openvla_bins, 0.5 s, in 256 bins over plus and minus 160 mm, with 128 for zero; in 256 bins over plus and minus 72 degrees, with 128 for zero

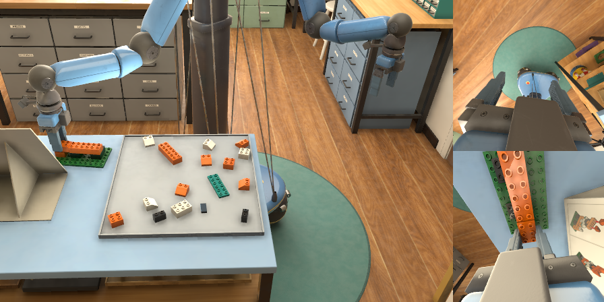R -514 -22 1323, -2 80 60, -7 60 -80, 30. L 545 -222 1500, -2 80 60, -74 39 -55, 94. Base. Camera 1698, 2 -80 -60

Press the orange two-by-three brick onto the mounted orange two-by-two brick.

128 130 129 128 128 128 0 128 128 128 128 128 128 255 128 128 128
